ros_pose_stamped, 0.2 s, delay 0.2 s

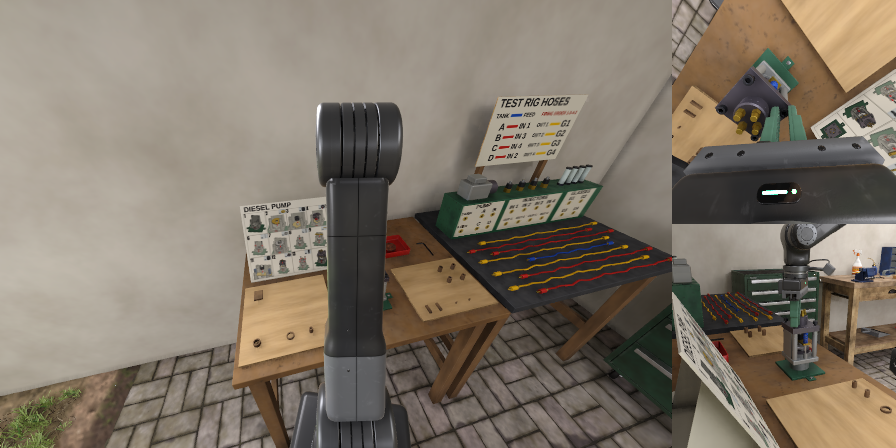R 509 3 163, 0 0 -100, 29 96 0, 12. Base. Camera -80 12 700, 83 11 -55, 13 -99 0
pose: {position: {x: 0.5089, y: 0.0029, z: 0.1634}, orientation: {x: 0.144, y: 0.990, z: 0.001, w: 0.001}}
gripper: {position: 0.0118}
base: {forward: 0.0000, left: 0.0000, turn_left: 0.000}

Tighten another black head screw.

pose: {position: {x: 0.5089, y: 0.0029, z: 0.1638}, orientation: {x: 0.291, y: 0.957, z: 0.001, w: 0.001}}
gripper: {position: 0.0000}
base: {forward: -0.0001, left: 0.0001, turn_left: 0.000}
